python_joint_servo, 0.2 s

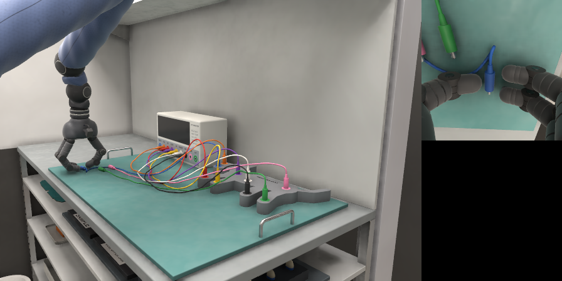R joints 127 15 -121 122 -51 19 28, 595 46 910, 1 8 -100, -97 23 0, 22, tips 0 -24 158, 15 21 160, -15 21 160. Torso joints 555. Base. Camera -10 -1005 1230, 76 61 -19, 63 -78 0
arm.servo_j([2.221, 0.270, -2.105, 2.133, -0.890, 0.324, 0.489])
arm.gripper.move(0.022)
arm.move_thumb(0.000, -0.024, 0.158)
arm.move_index(0.015, 0.021, 0.160)
arm.move_middle(-0.015, 0.021, 0.160)
torso.move(0.555)
base.move(0.000, 0.000, 0.000)

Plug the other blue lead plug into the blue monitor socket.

arm.servo_j([2.234, 0.264, -2.088, 2.120, -0.898, 0.349, 0.494])
arm.move_thumb(0.000, -0.023, 0.158)
arm.move_index(0.015, 0.021, 0.159)
